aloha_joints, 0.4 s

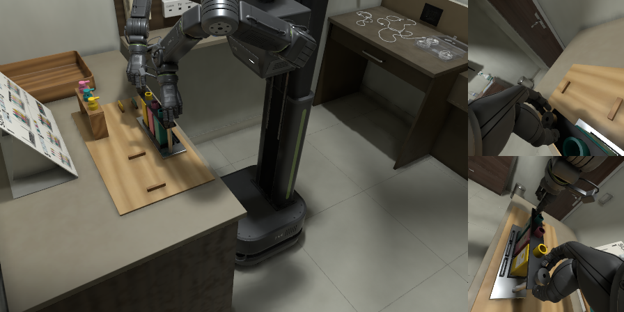R joints 110 55 -123 119 93 -33 0, 462 -134 955, 0 0 -100, 50 87 0, 33, tips 13 16 105, 20 62 105, 6 62 105, -8 34 55, -18 33 50. L joints 123 3 -136 106 102 -78 158, 461 90 953, 0 0 -100, -30 -95 0, 33, tips 12 -17 104, 20 -62 105, 5 -62 105, -8 -34 55, -18 -33 50. Torso joints 716. Base. Camera 818 1045 1698, -41 -63 -66, -86 51 4
[2.150, 0.047, -2.373, 1.848, 1.783, -1.359, 2.756, 0.41, 0.012, -0.017, 0.104, 0.020, -0.062, 0.105, 0.005, -0.062, 0.105, -0.008, -0.034, 0.055, -0.018, -0.033, 0.050, 1.925, 0.956, -2.148, 2.071, 1.623, -0.583, -0.007, 0.41, 0.013, 0.016, 0.105, 0.020, 0.062, 0.105, 0.006, 0.062, 0.105, -0.008, 0.034, 0.055, -0.018, 0.033, 0.050, 0.716, 0.000, 0.000, 0.000]

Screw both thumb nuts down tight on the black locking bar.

[2.169, 0.066, -2.379, 1.911, 1.695, -1.316, 2.696, 0.23, 0.013, -0.026, 0.103, 0.019, -0.055, 0.105, 0.005, -0.056, 0.104, -0.008, -0.034, 0.055, -0.017, -0.033, 0.049, 1.946, 0.952, -2.168, 2.107, 1.468, -0.582, 0.233, 0.29, 0.013, 0.021, 0.105, 0.020, 0.059, 0.106, 0.006, 0.058, 0.105, -0.008, 0.034, 0.055, -0.017, 0.033, 0.049, 0.716, 0.000, 0.000, 0.000]
